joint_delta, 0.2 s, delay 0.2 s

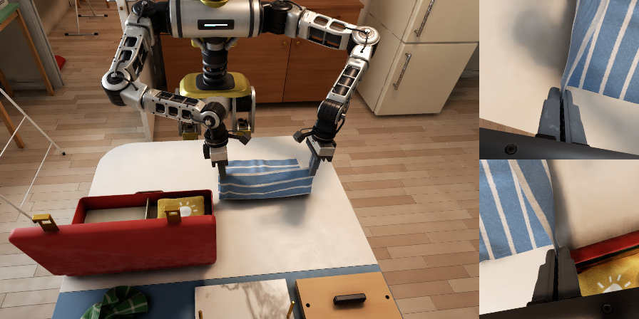R joints 70 17 -86 86 65 -77 -19, 479 -4 121, 16 12 -98, 99 -4 16, 2. L joints 85 57 -107 95 84 -58 -50, 482 280 120, 16 -12 -98, -99 0 -16, 2. Torso joints 473. Base. Camera 1170 -54 841, -72 10 -68, 11 99 3

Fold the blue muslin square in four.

R476533462649376487646499 L476595483654344567619501 B500500500
